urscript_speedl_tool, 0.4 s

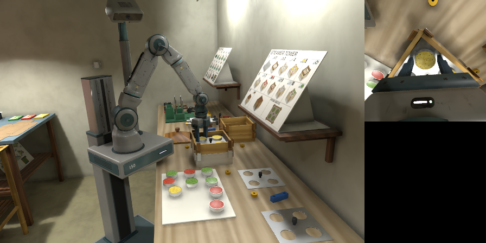R 78 506 1319, -2 100 0, 66 1 75, 62. Base. Camera 615, -2 29 96, 100 6 0

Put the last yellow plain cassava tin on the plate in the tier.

speedl(in_tool([-0.038, -0.019, -0.131, 0.00, 0.00, 0.00]), a=5)
rq_move(112)
set_base([0.000, 0.000, 0.000])
